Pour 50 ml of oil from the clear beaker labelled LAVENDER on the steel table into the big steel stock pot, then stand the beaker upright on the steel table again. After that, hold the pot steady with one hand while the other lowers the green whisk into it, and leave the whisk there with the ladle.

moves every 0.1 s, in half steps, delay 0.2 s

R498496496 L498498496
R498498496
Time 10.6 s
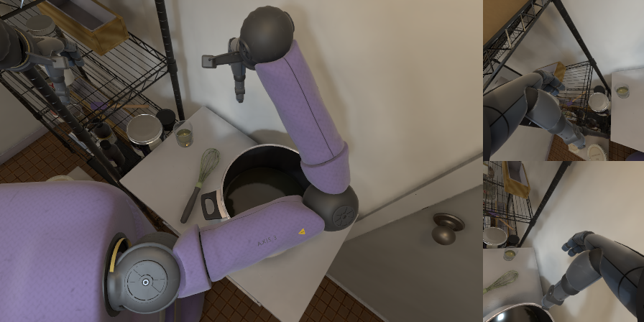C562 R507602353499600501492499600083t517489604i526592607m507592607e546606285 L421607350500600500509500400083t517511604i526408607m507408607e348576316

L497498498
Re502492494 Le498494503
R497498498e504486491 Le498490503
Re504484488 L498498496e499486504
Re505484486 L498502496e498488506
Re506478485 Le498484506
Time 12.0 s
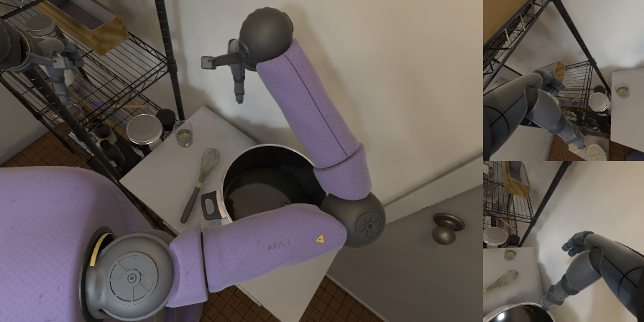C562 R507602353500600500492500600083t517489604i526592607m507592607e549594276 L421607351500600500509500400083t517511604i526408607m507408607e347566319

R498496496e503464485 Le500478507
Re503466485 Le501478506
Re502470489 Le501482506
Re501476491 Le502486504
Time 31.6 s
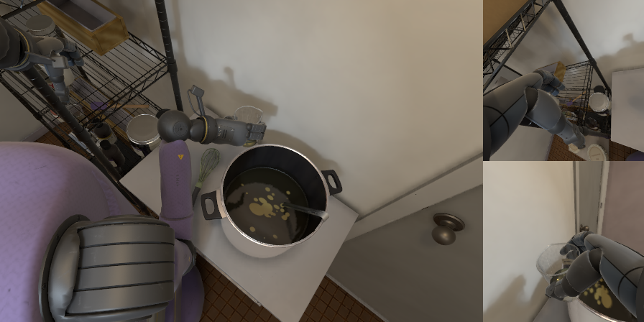C562 R515640352541565564589487457060t517502606i526578607m507578607e475659270 L421607351500600500509500400083t517511604i526408607m507408607e347557321

R439534567510474510500e553488522
R437546559509472508500e541490514
R438554552505472506500e530492509
R440562544502472504500e517496504
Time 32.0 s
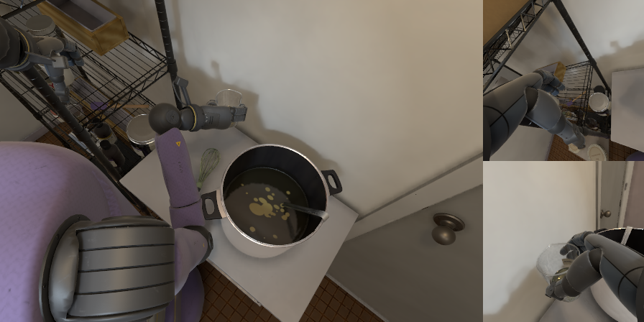C562 R502646368524561576596497473060t517502606i526578607m507578607e484657276 L421607351500600500509500400083t517511604i526408607m507408607e347557321

R442568538502472501500e503500499
R442574531500472500500e495502497
R445576527500474500500e494502498
R447578524500476500500e493502500
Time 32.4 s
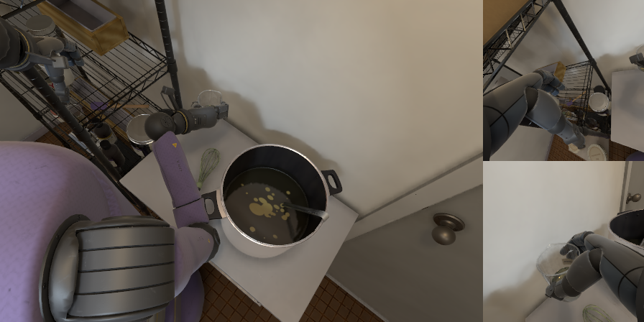C562 R489661379506559580600499493060t517502606i526578607m507578607e488656277 L421607351500600500509500400083t517511604i526408607m507408607e347557321

R448580520500476500500e491500503
R451584515500476500500e491500506
R455586513500478500500e489500509
R457588509500480500500e484500513
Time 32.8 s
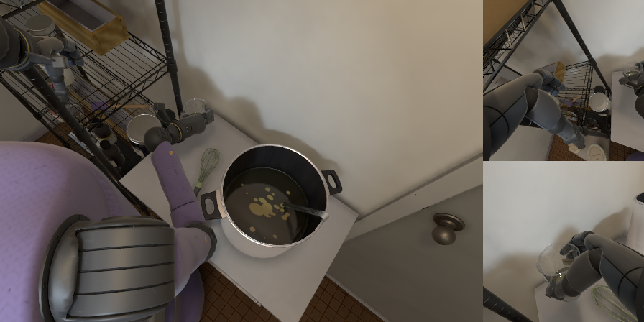C562 R477679384492559580599499511060t517502606i526578607m507578607e486657277 L421607351500600500509500400083t517511604i526408607m507408607e347557321

R459588506499482502500e480498518
R468582504500486500500e478496521
R476572503500490500500e479496524
R484558499500492500500e480496522
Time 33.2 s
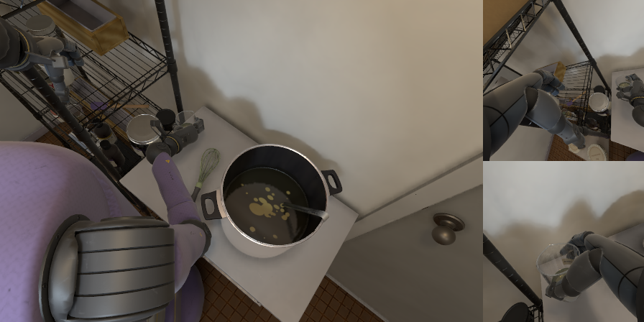C562 R468699387480560578597500525060t517502606i526578607m507578607e483657279 L421607351500600500509500400083t517511604i526408607m507408607e347557321

R491544499e484494520
R494528498500498500500e486494517
R497516498
hold
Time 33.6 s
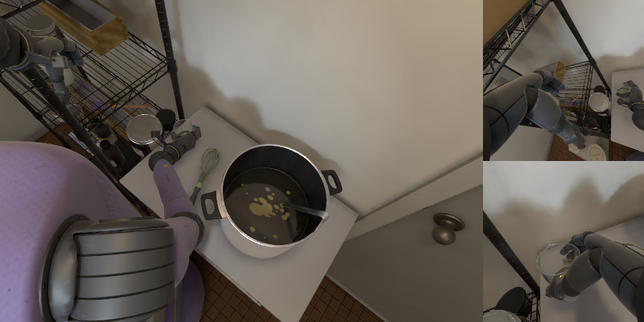C562 R465711387477559577595499530060t517502606i526578607m507578607e479656283 L421607351500600500509500400083t517511604i526408607m507408607e347557321

R501502496t500518500i500487499m500493500
Rt500506500i500496500m500498500
Rt500499500i500501500m500501500
Rt499497500i500503500m500503500
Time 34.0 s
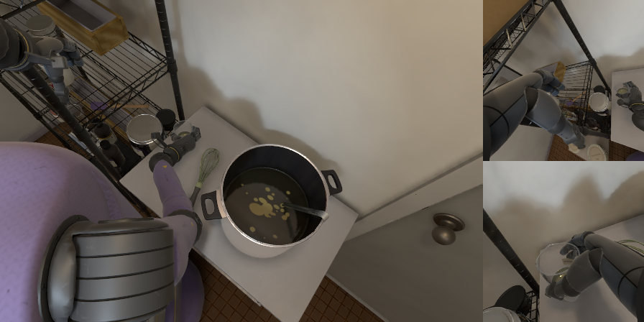C562 R465713387476559577595499530060t518502606i526578607m507578607e478655285 L421607350500600500509500400083t517511604i526408607m507408607e347557321

R499500497t499495500i500505500m500505500
Rt499489499i500513500m500514500
Rt499490498m500512500
Rm500508500
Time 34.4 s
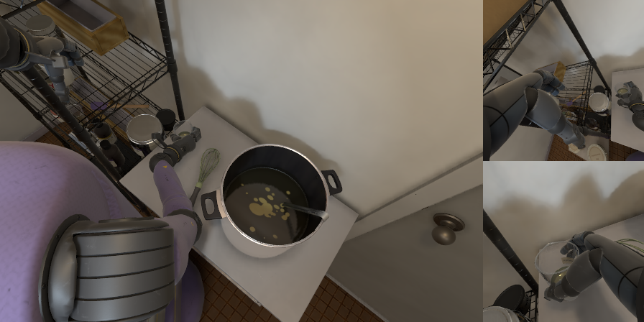C562 R465713387476560577595499530069t517498606i526582607m507582607e478655285 L421607351500600500509500400083t517511604i526408607m507408607e347557321

hold
hold
hold
hold
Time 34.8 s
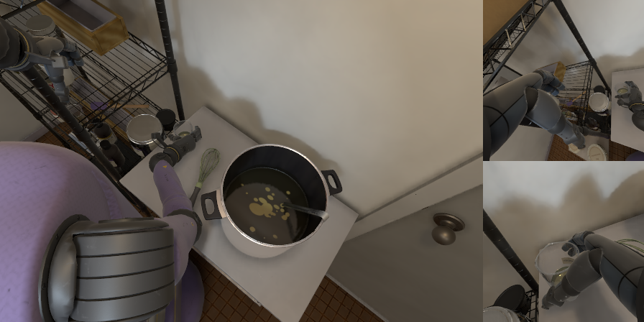C562 R465713387476560577595499530083t517489604i526592607m507592607e478655285 L421607351500600500509500400083t517511604i526408607m507408607e347557321

hold
hold
hold
hold
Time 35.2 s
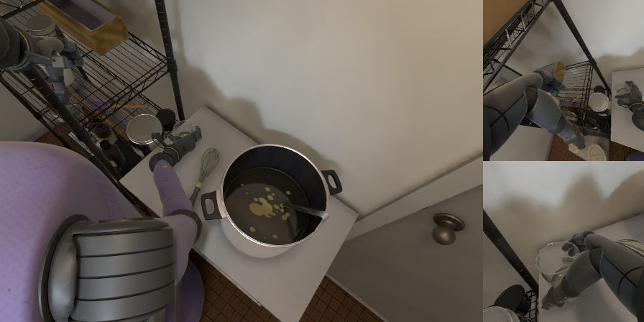C562 R465713387476560577595499530083t517489604i526592607m507592607e478655285 L421607351500600500509500400083t517511604i526408607m507408607e347557321

R502492487
R504488476499500502500
R504488459497502508500
R501484450496502512500
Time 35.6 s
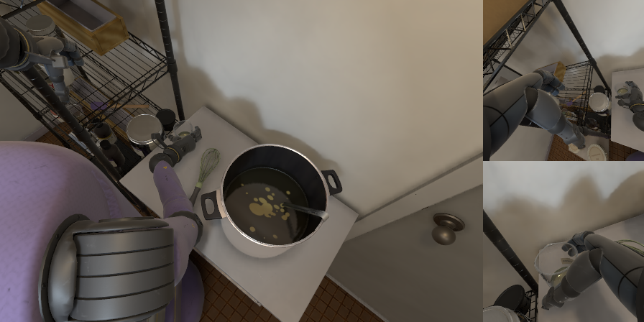C562 R465713386476560577595500530083t517489604i526592607m507592607e478656283 L421607351500600500509500400083t517511604i526408607m507408607e347557321

R491486445492504519500
R484490453487508525500
R477494460485510529500
R475498466482510529500t500510502i500494500m500494500
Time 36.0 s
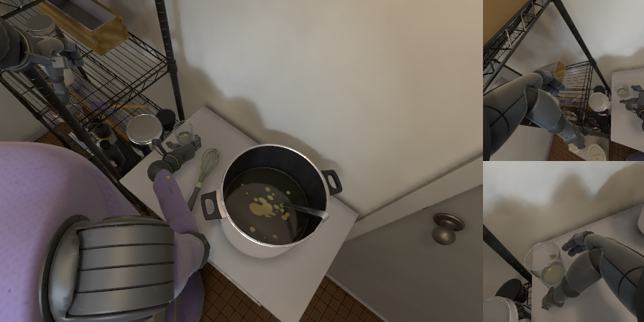C562 R465710376471560574596512527083t517489604i526592607m507592607e483658273 L421607350500600500509500400083t517511604i526408607m507408607e347557321

R476500469481512528500t500517502i500488500m500488500e496502488
R474500470481512528500t500516502
R476500469479512527500t500512500i500489500m500489500
R478498468477512523500t500503500i500489500m500489500
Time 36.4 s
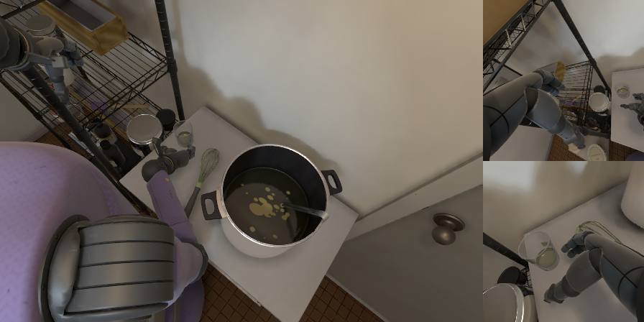C562 R459710368464563569592535516069t517500606i526585607m507585607e482659267 L421607351500600500509500400083t517511604i526408607m507408607e347557321

R482498463474510521500t500504500i500491500m500491500
R487498459472512520500t500507500i500497500m500499500
R490496452470512516500t500503500i500497500m500497500e507500497
R496494446469510510500t500507499i500494499m500497499e522498500
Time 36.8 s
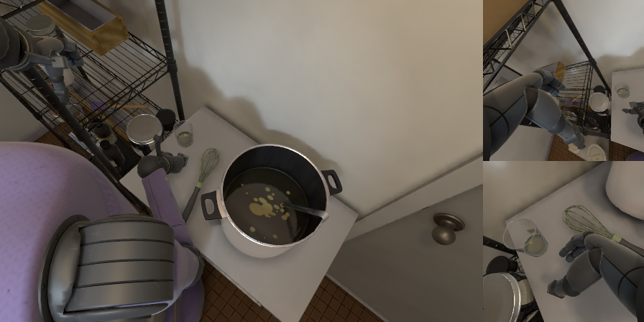C562 R455711361458568560585552500050t517507606i526573607m507573607e480660265 L421607351500600500509500400083t517511604i526408607m507408607e347557321

R504492437468508504500t500498500i500499500m500500499e518498495
R512490430466506501500t500498500i500499500m500499500e498500482
R519490423466504493500i500501500m500501500
R526490421467502487500
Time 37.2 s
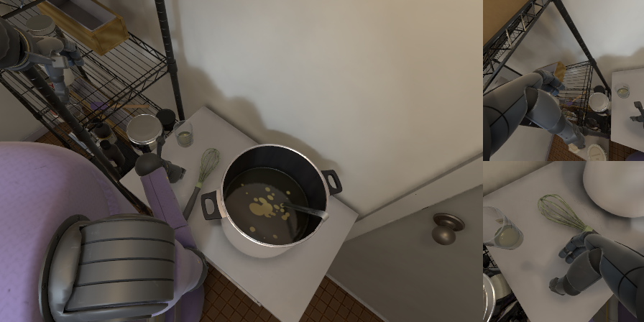C562 R455710346458579544581555478045t517511606i526571606m507571606e482660262 L421607351500600500509500400083t517511604i526408607m507408607e347557321

R532492418468500483500
R537494419470498480500
R539498420474494477500e525496474
R540504425477492477500e529496476
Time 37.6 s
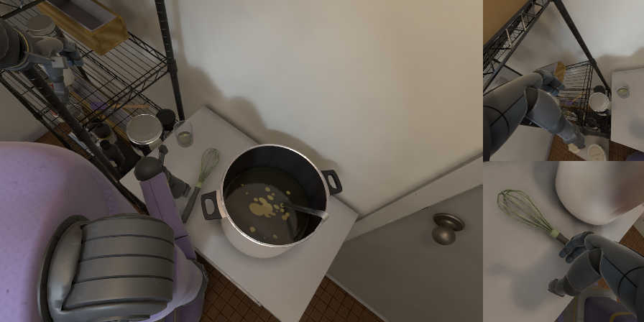C562 R462709329468592524586539467046t517509606i526571606m507571606e483659256 L421607350500600500509500400083t517511604i526408607m507408607e347557321

R536512437483494479500e524496480
R527520451487494484500
R516524470492496490500
R506522485496498495500
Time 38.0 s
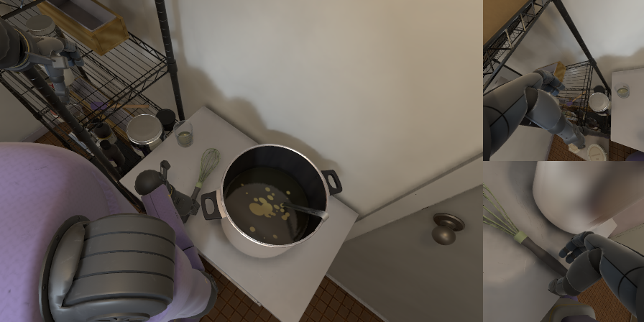C562 R470711316480597511592522467046t517509606i526571606m507571606e488659251 L421607350500600500509500400083t517511604i526408607m507408607e347557321

R501510496
hold
R498498499
hold
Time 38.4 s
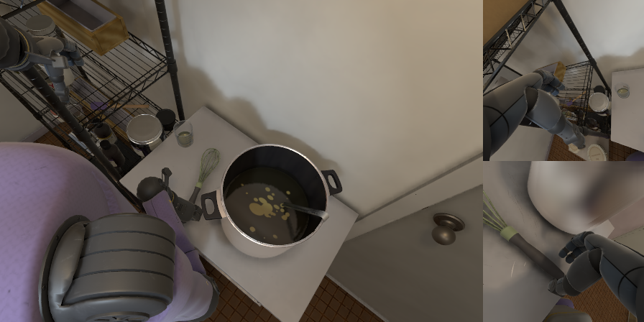C562 R471715313484598507593518468046t517509606i526571606m507571606e489658250 L421607351500600500509500400083t517511604i526408607m507408607e347557321

Rt500505500i500495500m500495500
R498502499t500506500i500496500m500498500
R498506499t500504500i500496500m500496500
R500508500t501508499i500494499m500497500
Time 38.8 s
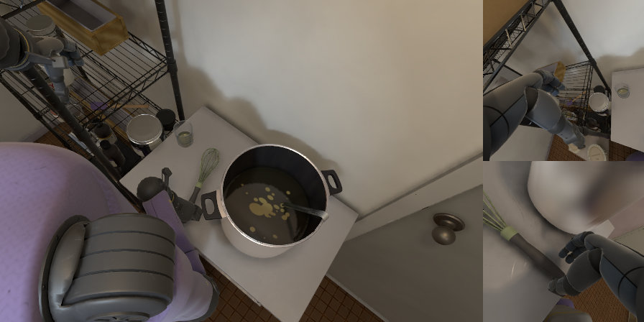C562 R471715313484598508593518468042t517511606i526569607m507569607e489658250 L421607351500600500509500400083t517511604i526408607m507408607e347557321

R500508500t500500499i500499500m500499500
R498508499t500499500
R498508499i500501500m500501500
R498508499
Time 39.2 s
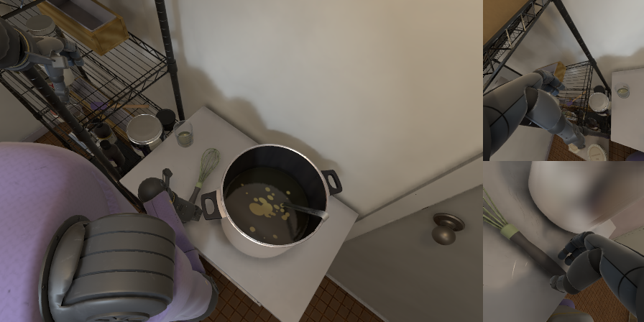C562 R472718313484598507593518468034t517516605i526566606m507566606e488658250 L421607351500600500509500400083t517511604i526408607m507408607e347557321

R498508499
R498508499
R501508498
R501508498
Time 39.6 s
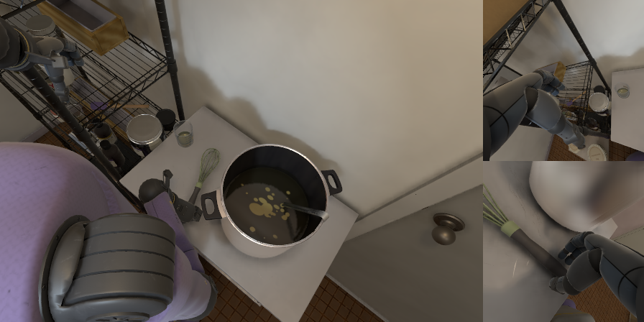C562 R471720314484598508593518468037t517514606i526566606m507566606e488659250 L421607351500600500509500400083t517511604i526408607m507408607e347557321

R499508497
R497506498
R499506497
R499504497
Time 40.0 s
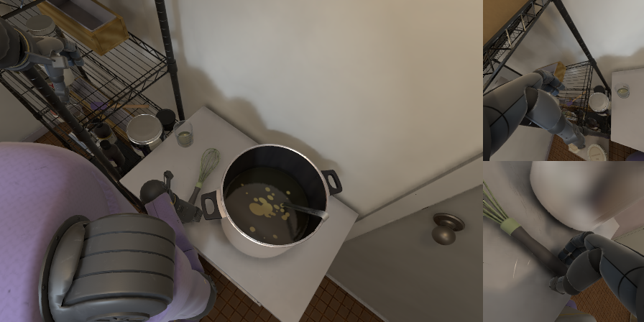C562 R472722314483598508593518468037t517514606i526566606m507566606e487659251 L421607351500600500509500400083t517511604i526408607m507408607e347557321

R499504497
R498504499
R498498499
hold
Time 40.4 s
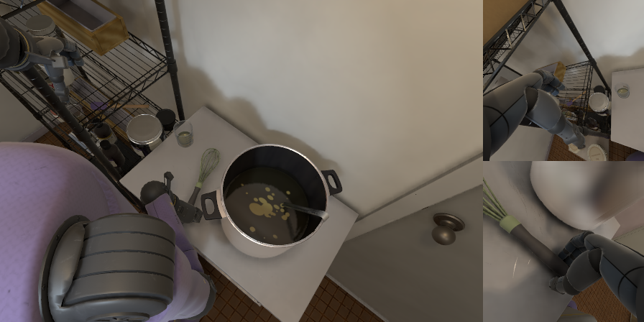C562 R472723313484598507593518468037t517514606i526566606m507566606e487659251 L421607350500600500509500400083t517511604i526408607m507408607e347557321

hold
hold
hold
hold
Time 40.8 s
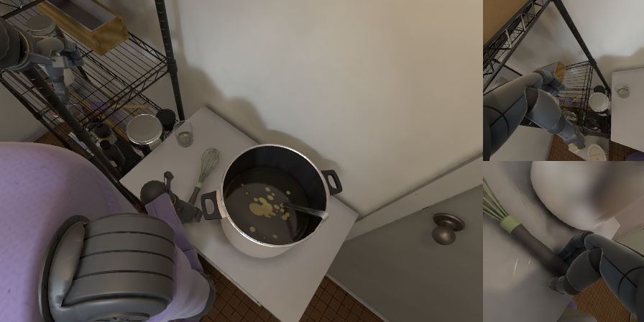C562 R472723314484598507593518468037t517514606i526566606m507566606e487659251 L421607351500600500509500400083t517511604i526408607m507408607e347557321

R499496497
Rt500506500i500495501m500496501
Ri500495500m500495500
Rt500506500i500495500m500495500
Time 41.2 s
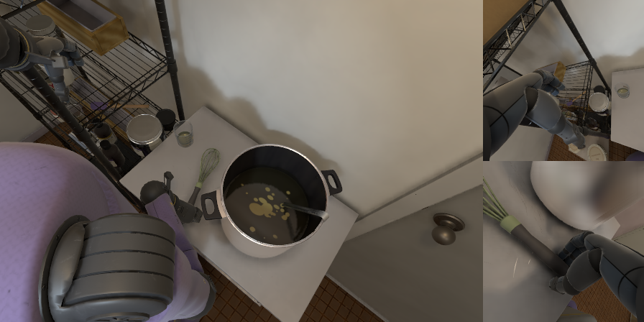C562 R472723313484598507593518468037t517514606i526566606m507566606e487659251 L421607351500600500509500400083t517511604i526408607m507408607e347557321

Rt500505500i500494500m500494500
Rt500504500i500495500m500495500
Rt500505500i500495500m500495500
Rt500500499i500499500m500494500
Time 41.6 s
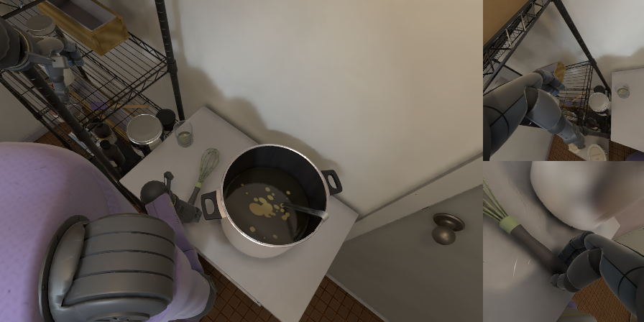C562 R472723313484598508593518468024t517520606i526560607m507560607e487659251 L421607351500600500509500400083t517511604i526408607m507408607e347557321

hold
Rm500494500
Rt500501500i500501499m500494499
Rt500500501m500494499
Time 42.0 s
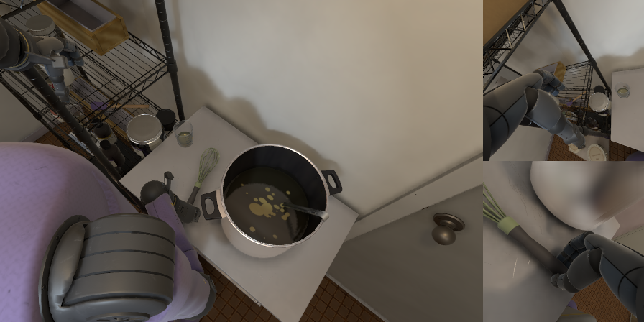C562 R472723313484598507593518468022t517520605i526557607m507557607e487659251 L421607351500600500509500400083t517511604i526408607m507408607e347557321

Rm500494499
Rt500501500
Ri500503500
hold
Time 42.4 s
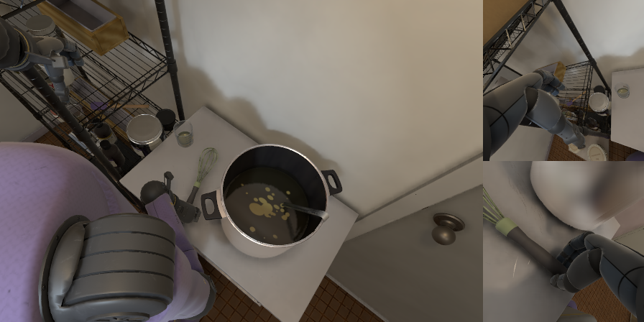C562 R472723313484598508593518468022t517518606i526556607m507556607e487659251 L421607351500600500509500400083t517511604i526408607m507408607e347557321

Rt501508499i500496499m500498500
Rt501518496i500490496m500495498
Rt502526492i500485493m500491497
Rt502526491i500483492m500490496
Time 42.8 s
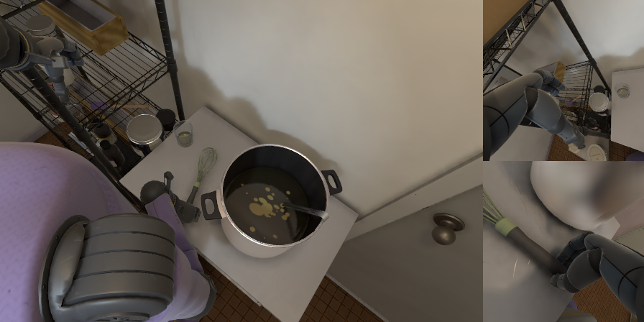C562 R472723314484598508593518468020t517520606i526555607m507555607e487659251 L421607351500600500509500400083t517511604i526408607m507408607e347557321

Rt503525491i500483492
Ri500483492m500490496
hold
hold
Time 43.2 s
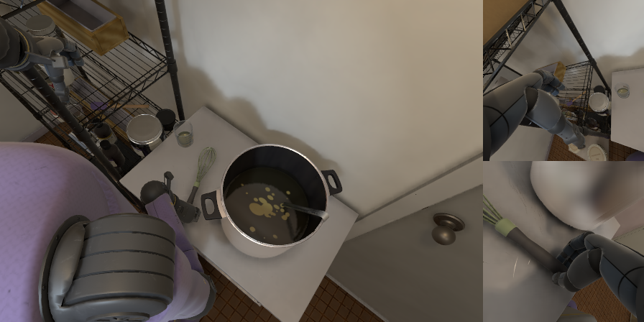C562 R472723314484598508593518468015t516523605i526554606m507554606e487659251 L421607351500600500509500400083t517511604i526408607m507408607e347557321

R504488501
R509476504503500499500
R515460513506496499500
R517446524509494501500
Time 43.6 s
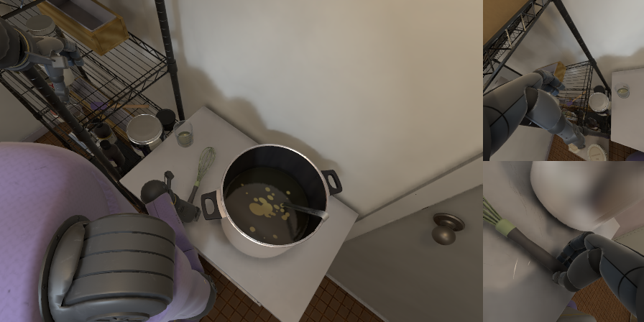C562 R472722314483598508593518468013t516524605i526553606m507553606e487659251 L421607351500600500509500400083t517511604i526408607m507408607e347557321

R516432540513488502500
R512422552520484502500
R508420559523478501500e537492523
R505422559526476501500e541490526
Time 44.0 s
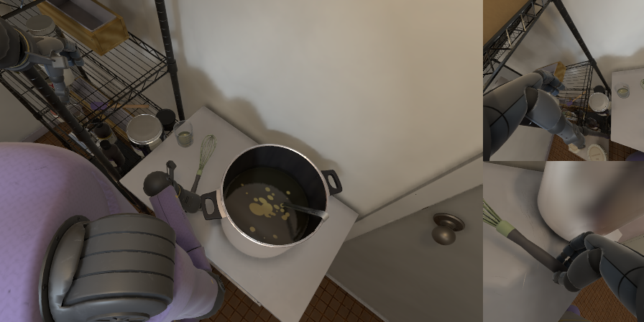C562 R476710321482597514595521476012t517525605i526553606m507553606e492658251 L421607350500600500509500400083t517511604i526408607m507408607e347557321

R505426557527474499500
R505432552526472498500
R507438546524472497500
R506440543525472495500
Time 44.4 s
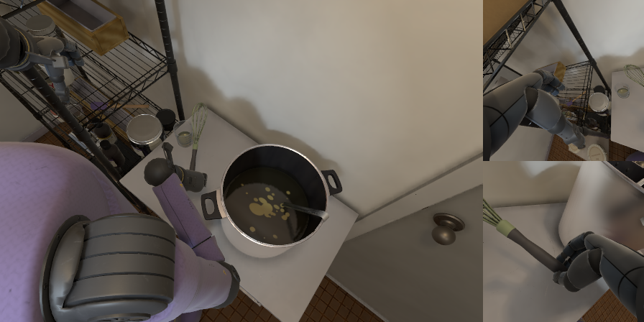C562 R477694334478593529597524498012t517525605i526553606m507553606e500656256 L421607351500600500509500400083t517511604i526408607m507408607e347557321

R507444539525472495500e545478512
R511446534523472494500
R511450530522470493500
R512452528523470492500
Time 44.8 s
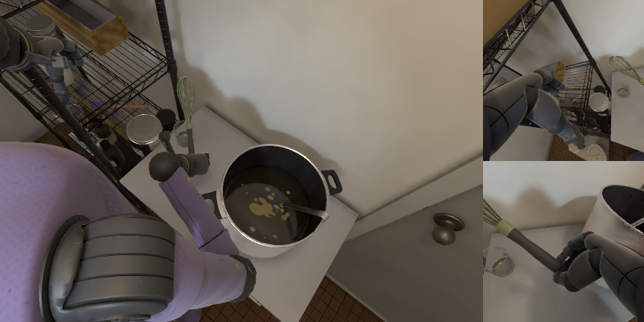C562 R479682344473588539596519522012t517525605i526553606m507553606e508652258 L421607351500600500509500400083t517511604i526408607m507408607e347557321

R513452526521472490500
R513454524521472490500
R514456522522470489500
R515458517521470488500e552456499
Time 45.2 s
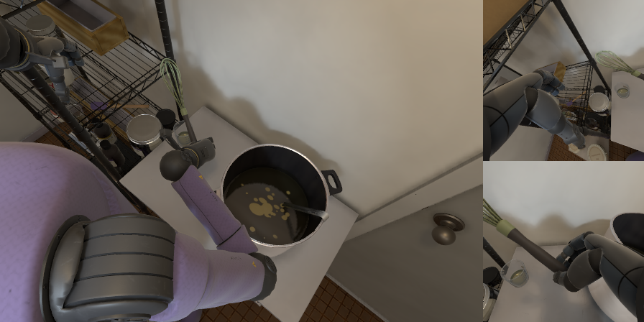C562 R482672351470583547589508545012t517525605i526552606m507552606e518646259 L421607351500600500509500400083t517511604i526408607m507408607e347557321

R517458514519472486500e552452499
R517460514519472486500
R518462513519472486500
R521462512519472486500
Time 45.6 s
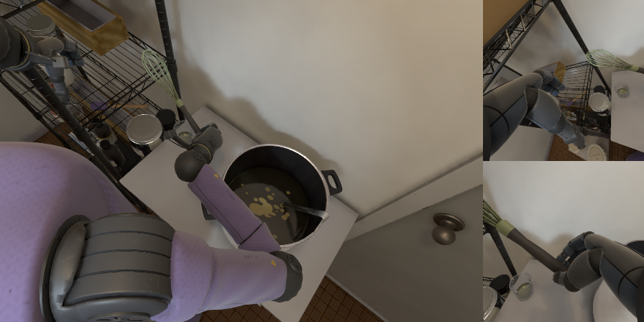C562 R486663356467579552577491563012t516525605i526552606m507552606e528637259 L421607351500600500509500400083t517511604i526408607m507408607e347557321

R520462509519472486500
R520462509519472484500
R520464506519472484500
R521466505519472484500
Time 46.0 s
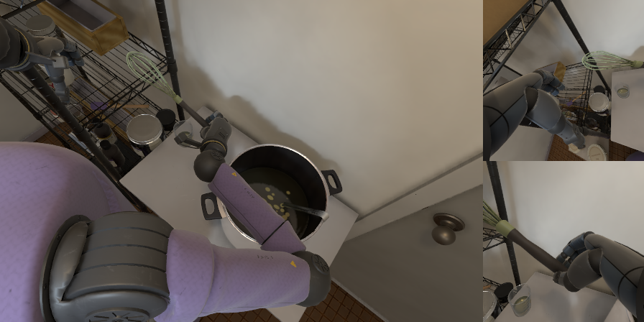C562 R491655359464575555560474575012t516525605i526552606m507552606e538626257 L421607351500600500509500400083t517511604i526408607m507408607e347557321

R524466504517474483500e526448494
R524464504518474481500e522454493
R523466501518474481500e515464489
R524466500518474481500 Lt500495501i500506500m500506500
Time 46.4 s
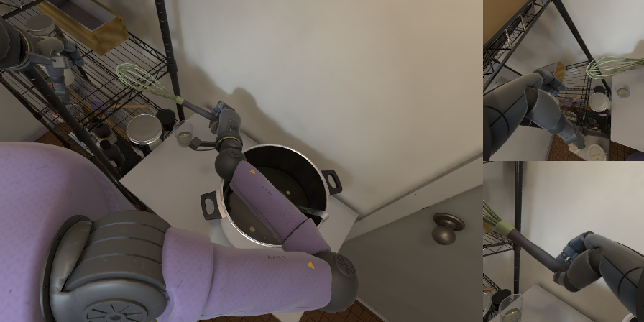C562 R496648361462573557539457581012t516525605i526552606m507552606e544615255 L421607351500600500509500400083t517511604i526408607m507408607e347557321

R526466498518474481500 L503500495501504498500t500489501i500512500m500512500
R526466498516474480500 L509504494502508497500i500512500m500512500
R528468498516474480500 L519512494502512494500t500487500i500512500m500512500
R529466496516476480500 L527516492504518491500t500488500i500512500m500512500
